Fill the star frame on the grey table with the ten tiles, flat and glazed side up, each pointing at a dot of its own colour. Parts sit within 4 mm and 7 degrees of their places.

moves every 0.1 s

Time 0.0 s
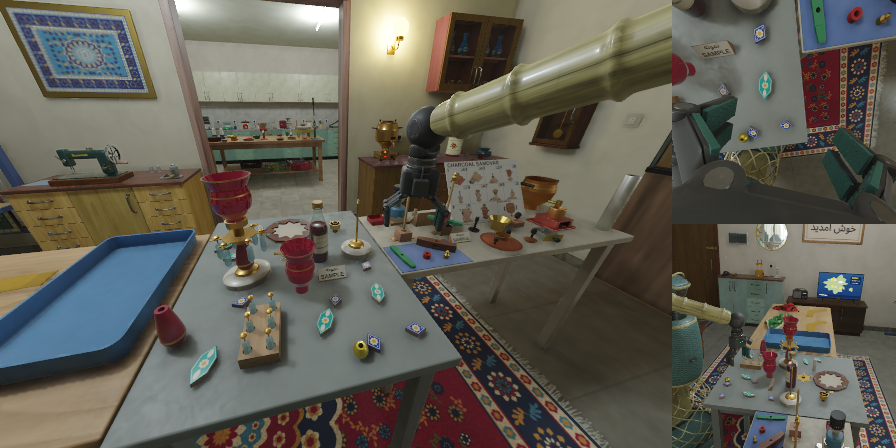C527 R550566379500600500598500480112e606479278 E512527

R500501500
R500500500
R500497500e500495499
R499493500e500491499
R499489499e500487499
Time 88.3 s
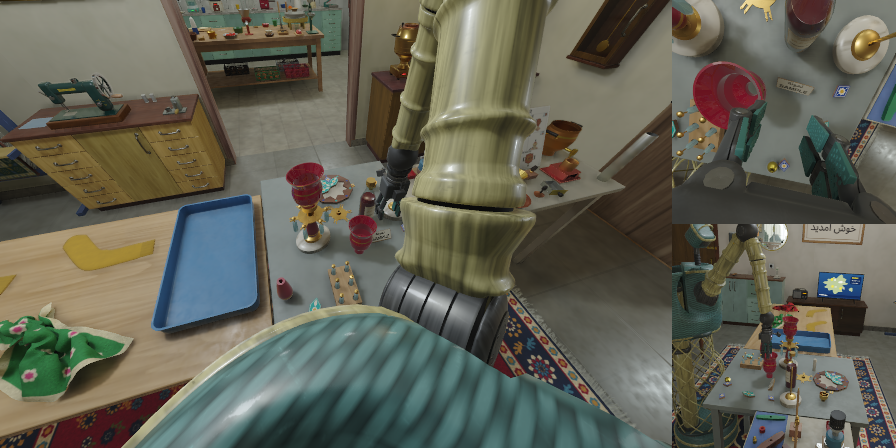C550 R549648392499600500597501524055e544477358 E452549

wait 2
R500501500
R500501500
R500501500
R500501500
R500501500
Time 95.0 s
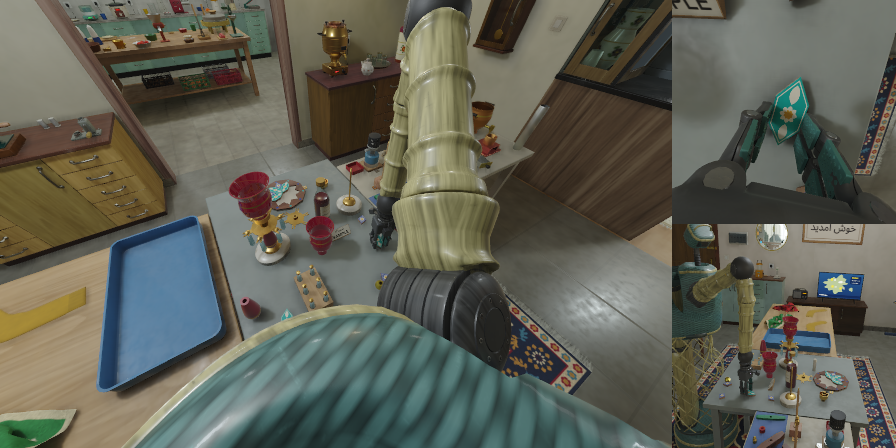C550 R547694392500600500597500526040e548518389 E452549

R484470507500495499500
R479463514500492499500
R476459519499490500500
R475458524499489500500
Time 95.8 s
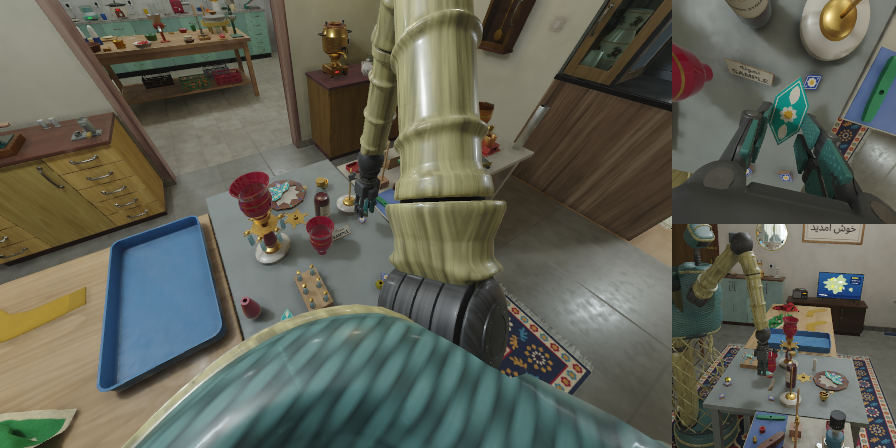C550 R529661411500600500585500553040e531491373 E452549

R474468535500486500500
R473470537500485500500
R471473538500484500500e494493493
R469477539500484500500e494498498
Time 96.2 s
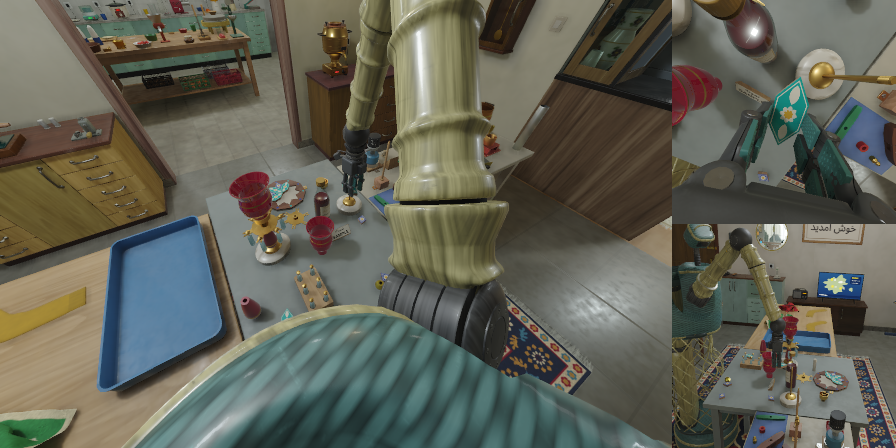C550 R517647427501600500570500571040e528487369 E452549

R467481540501485501500e495503502
R465486540501485501500
R463489539500484500500
R460495537500484500500
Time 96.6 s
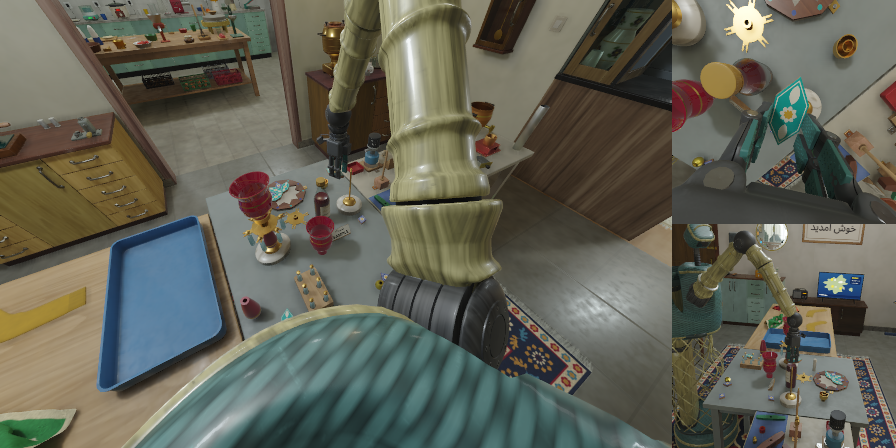C550 R502640445501600499552500586040e524491372 E452549

R458500535501484501500
R457506533501484501500
R456511531501484501500
R456518528501485500500
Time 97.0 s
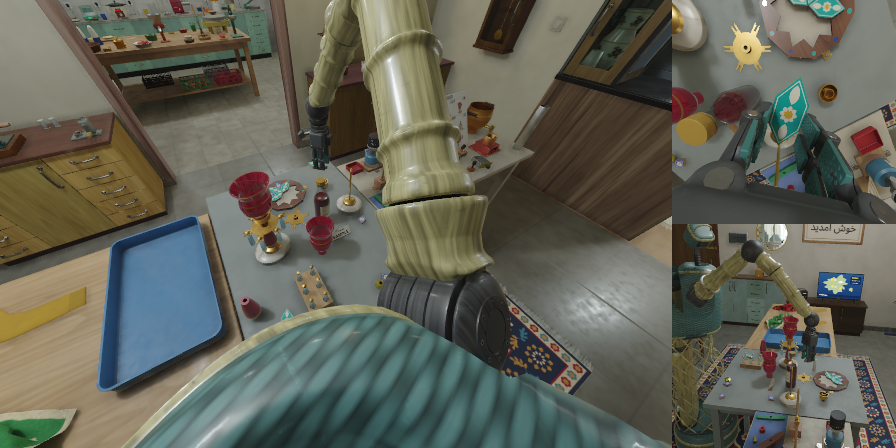C550 R484642460501600499529500596040e517503380 E452549

R456524525501486500500
R457529521501486501500
R459533518500486501500
R462538516501486501500
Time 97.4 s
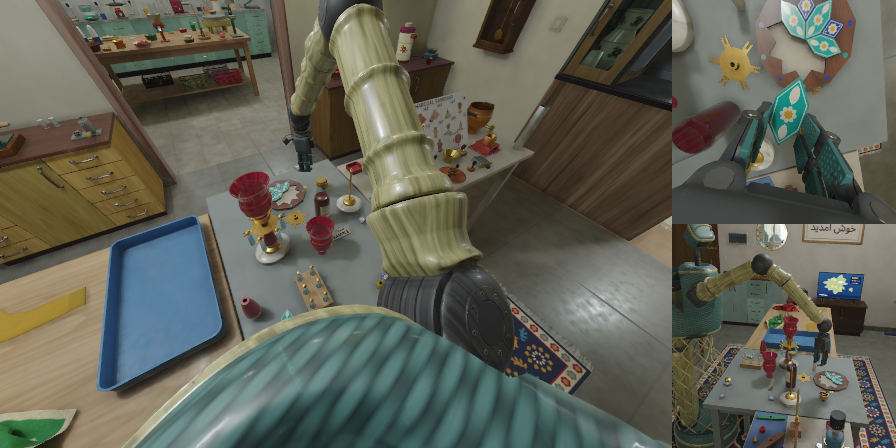C550 R465653470501600499508501600040e507520388 E452549

R464542515501487501500
R468546513501488501500
R473548511501489501500
R481547508501490501500
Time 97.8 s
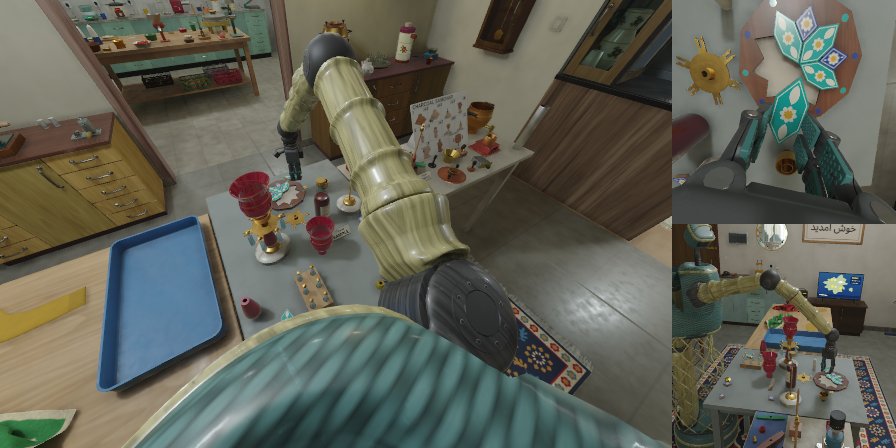C550 R451672476501600499490501599040e498541394 E452549

R486545505501492501500
R492537503501494501500
R496528501501496500500
R499517499
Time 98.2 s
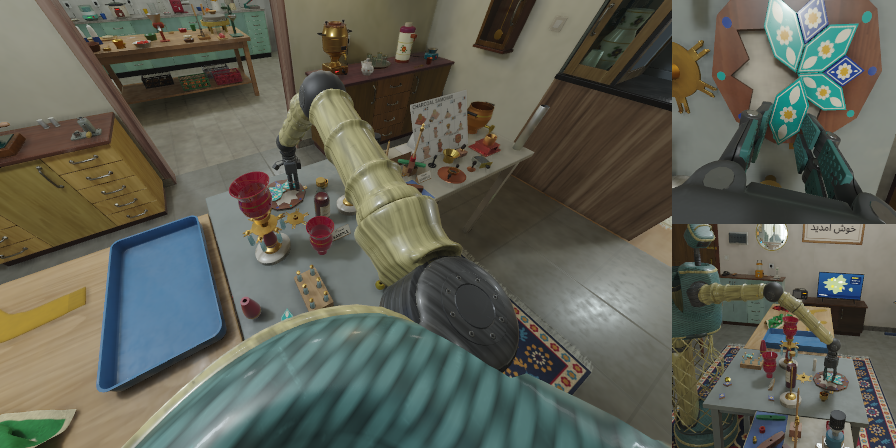C550 R447688478500600500480500598040e494557396 E452549

R500510498
R500504499
R500502499
hold
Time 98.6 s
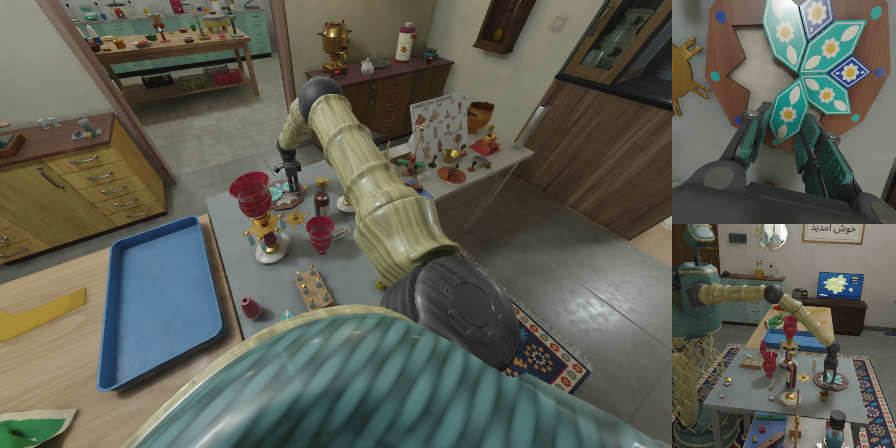C550 R447690478500600500480500598040e493559396 E452549

hold
hold
R500502498500500501500
R500504498500500502500
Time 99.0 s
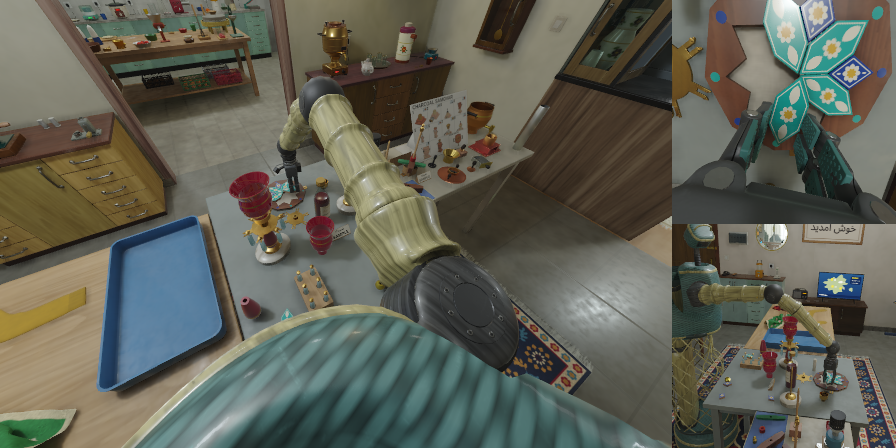C550 R447691478499600500480500598040e494559396 E452549

R500505499
R500505499
R499505499
R498505499
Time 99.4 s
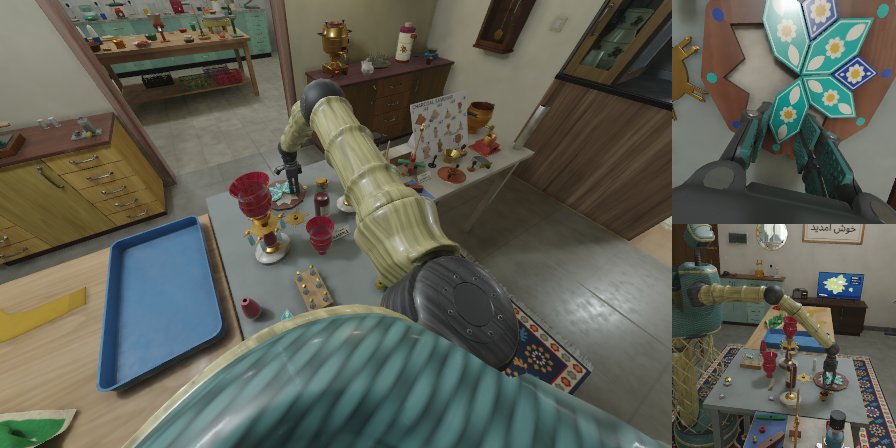C550 R447693478499600500480500598040e494560397 E452549

R499505499
R500505499
R500504500
R500504500
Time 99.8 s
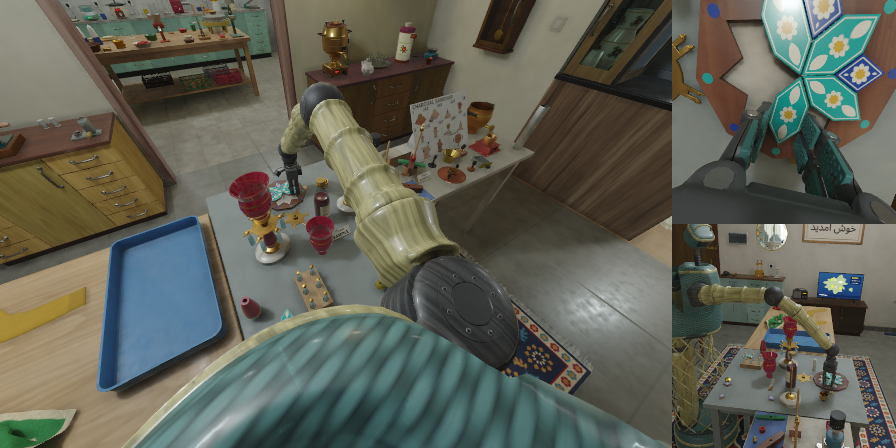C550 R447695478499600500480500598040e494562397 E452549

hold
R500500499
hold
hold
hold
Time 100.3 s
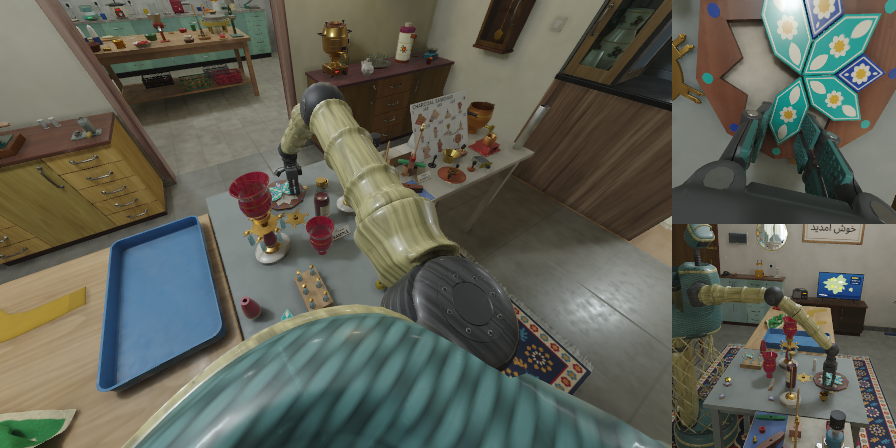C550 R447695477499600500480499598040e494562397 E452549

hold
hold
R500500500500500500515
hold
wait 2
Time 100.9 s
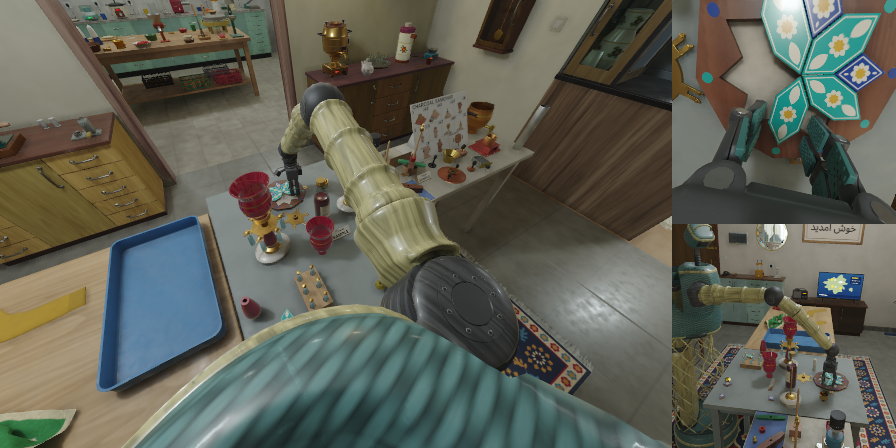C550 R447695478499600500480500598055e494562397 E452549

hold
hold
R500494499
R500486498500501500500
R502476495500503500500
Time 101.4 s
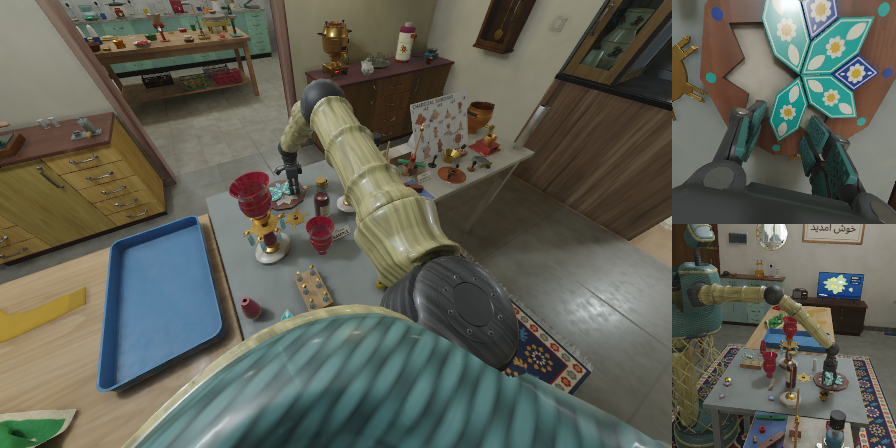C550 R447692477498600500480499598055e494559396 E452549

R505469489500504500500
R509463480500506500500
R514461471499508499500
R517461466499510499500
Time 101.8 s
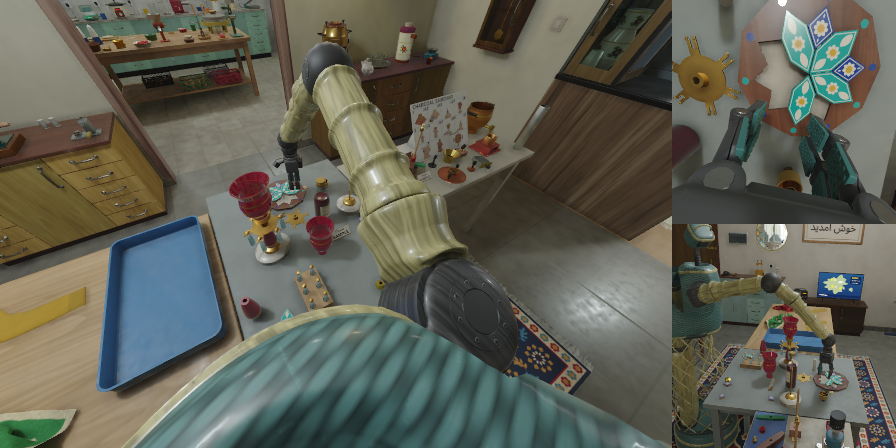C550 R451677470498600501489499599055e498539393 E452549

R517463463499510500500
R517465461499511500500
R517467459499511499500
R516468458499512499500
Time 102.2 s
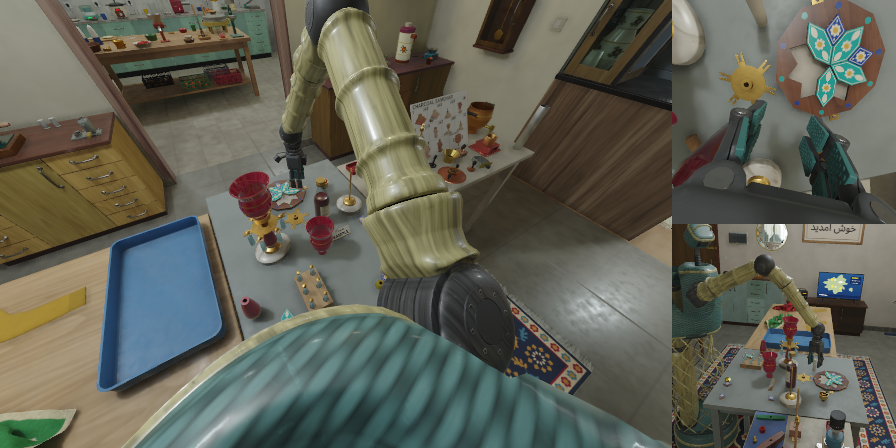C550 R459661453498600501506499600055e503516385 E452549

R514469457499512499500
R513471455499513499500
R513474454499513499500
R511476452499514499500
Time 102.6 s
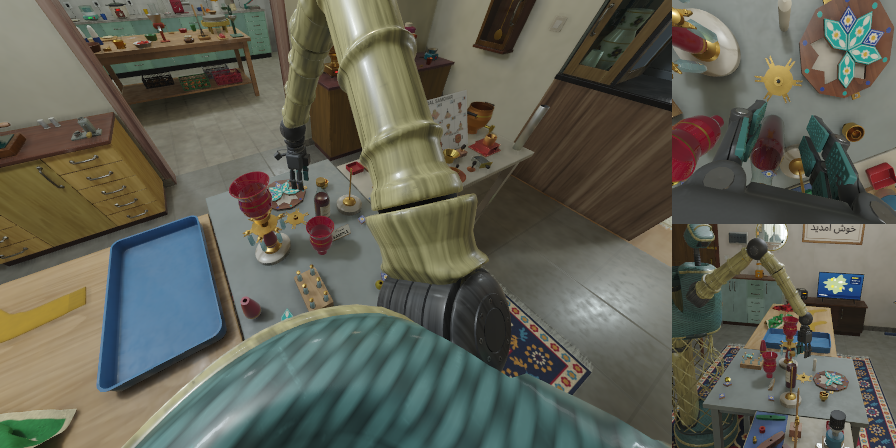C550 R465648434499600501524499597055e504496372 E452549

R509478450499514499500
R507481449499514499500
R505485447499514499500
R503490446499514499500
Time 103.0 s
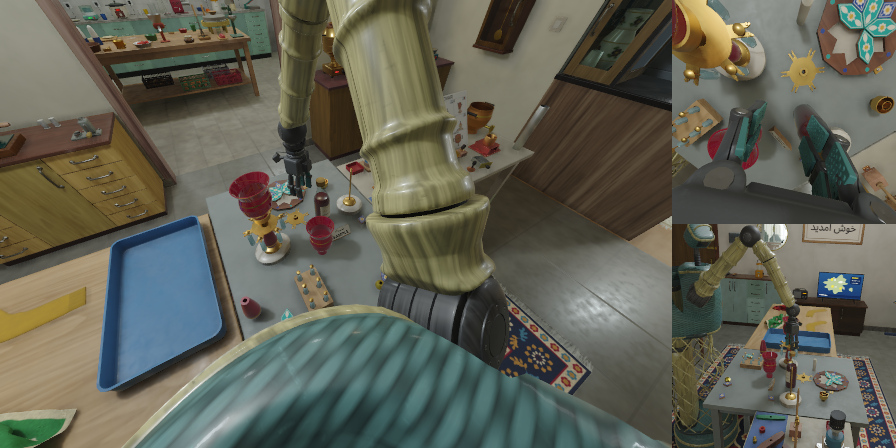C550 R468640413499600501544500590055e501482357 E452549

R501494445499514500500
R499499445499514500500
R497504446499514500500
R495509445499515499500
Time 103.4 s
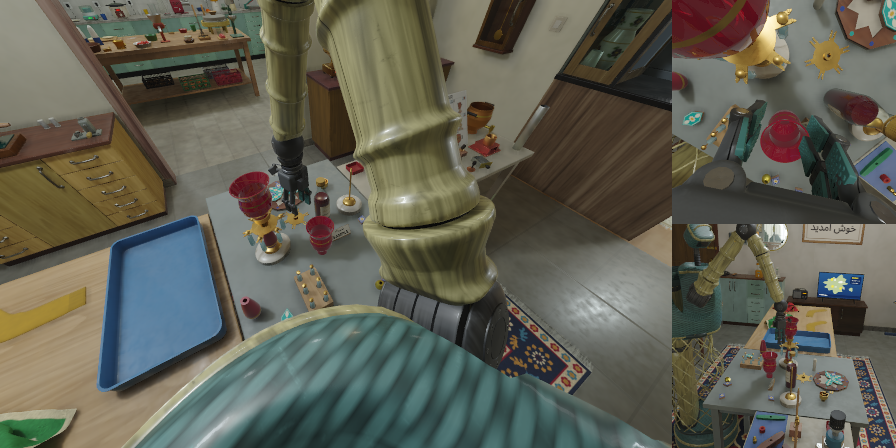C550 R468639389499600501563500578055e494474344 E452549

R493512447499514499500
R492517447499514500500
R492520449499514500500
R492524451499514500500
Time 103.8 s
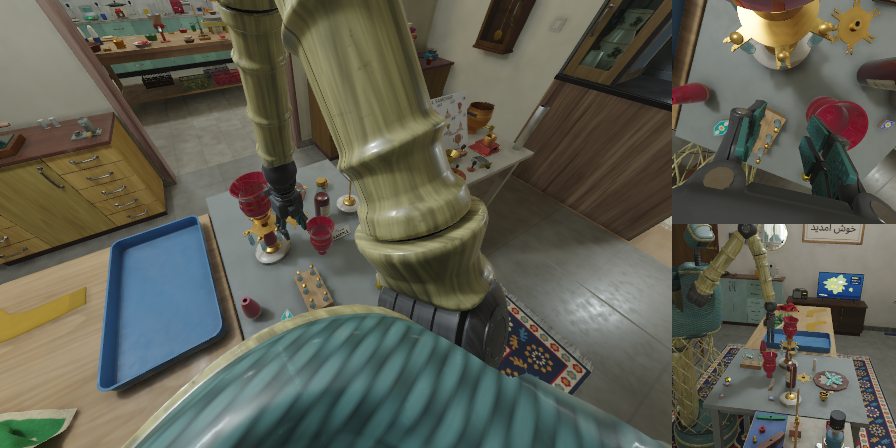C550 R465645366500600500578500563055e482474336 E452549

R491526453499513500500
R490528454499513501500
R490530454500513501500
R492532456500512500500
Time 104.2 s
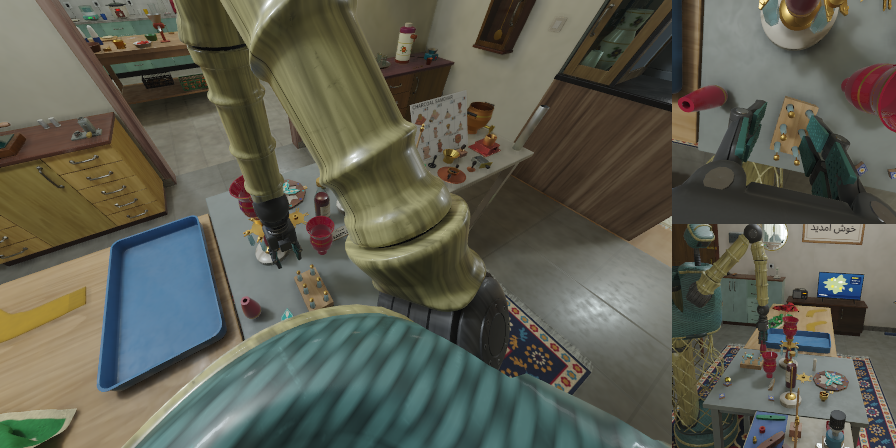C550 R461657346500600501589500546055e470481335 E452549

R492534457499512500500
R492535458499511501500
R493535459500510501500
R496537459499510500500
